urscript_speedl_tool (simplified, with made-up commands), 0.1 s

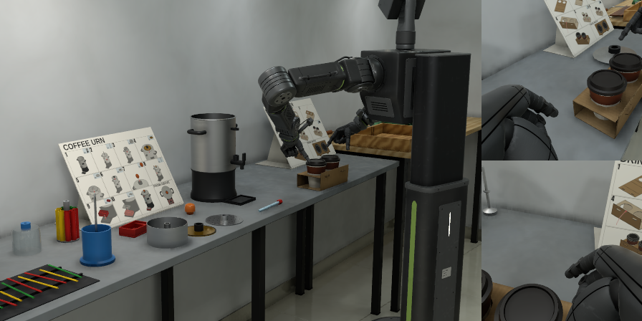R 389 498 2706, -39 84 -38, -70 0 71, 61, tips 13 -11 103, 12 89 104, 5 37 62, -8 34 55, -18 33 50. L 220 488 2427, 50 84 21, 38 0 -92, 61, tips 13 11 103, 13 -90 104, 5 -36 62, -9 -34 56, -18 -32 50. Base. Camera 641, 0 20 98, 100 0 0

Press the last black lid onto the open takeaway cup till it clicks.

right: speedl(in_tool([-0.068, -0.093, -0.162, 0.00, 0.00, 0.00]), a=5)
right: rq_move(62)
right: set_thumb([0.000, 0.000, 0.000])
right: set_index([0.000, 0.000, 0.000])
right: set_middle([0.000, 0.000, 0.000])
right: set_ring([0.000, 0.000, 0.000])
right: set_little([0.000, 0.000, 0.000])
left: speedl(in_tool([0.000, 0.000, 0.000, 0.00, 0.00, 0.00]), a=5)
left: rq_move(62)
left: set_thumb([0.000, 0.000, 0.000])
left: set_index([0.000, 0.000, 0.000])
left: set_middle([0.000, 0.000, 0.000])
left: set_ring([0.000, 0.000, 0.000])
left: set_little([0.000, 0.000, 0.000])
set_base([0.000, 0.000, 0.00])
